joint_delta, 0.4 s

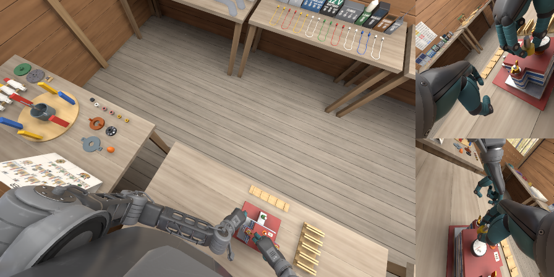R joints 2 84 -88 120 102 17 -72, 107 -288 176, -1 2 -100, 56 83 1, 15, tips 18 32 124, 24 63 126, 6 61 125, -10 43 56. L joints -1 6 -83 92 -33 -64 61, 158 -156 151, 0 1 -100, -86 52 0, 18, tips 17 -24 107, 17 -70 108, 6 -43 74, -10 -40 66. Torso joints 740. Base. Camera 208 24 997, 30 15 -94, 44 -90 0

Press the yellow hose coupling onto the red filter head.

R543517542463306414726485t498513496i498491498m500494497r500499500 L500500500500500500500499t501500501m500500499r500500500 B500500500
